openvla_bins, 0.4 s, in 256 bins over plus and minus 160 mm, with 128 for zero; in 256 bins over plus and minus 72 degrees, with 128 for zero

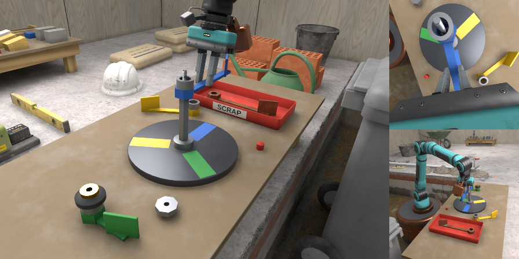R 24 -124 710, -16 93 32, -83 -31 47, 20. Base. Camera 618, 3 -86 -50

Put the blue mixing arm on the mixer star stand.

127 159 146 128 128 128 1 128 128 128
